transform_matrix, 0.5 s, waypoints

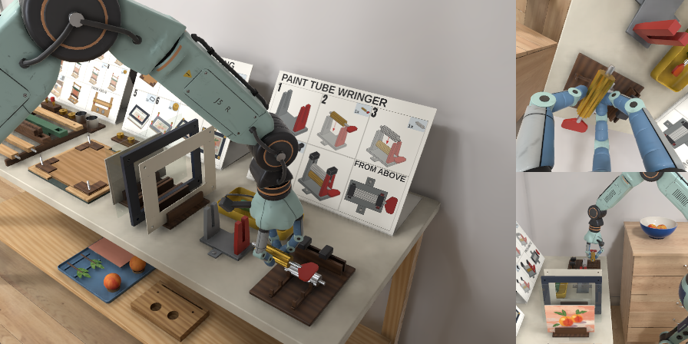R 549 -121 91, 15 3 -99, 96 24 15, 11, tips 0 -31 145, 5 2 145, -4 2 145. Base. Camera 63 -639 697, 55 66 -52, 77 -64 0
matrix: -0.237 0.960 0.146 0.549 0.971 0.236 0.029 -0.121 -0.006 0.149 -0.989 0.091; gripper: 0.011; thumb: 0.000 -0.031 0.145; index: 0.005 0.002 0.145; middle: -0.004 0.002 0.145
base: 0.000 0.000 0.000

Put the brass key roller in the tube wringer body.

matrix: -0.235 0.961 0.147 0.556 0.972 0.234 0.024 0.040 -0.011 0.148 -0.989 0.121; gripper: 0.036; thumb: 0.000 0.004 0.126; index: -0.032 -0.018 0.103; middle: 0.033 -0.020 0.102
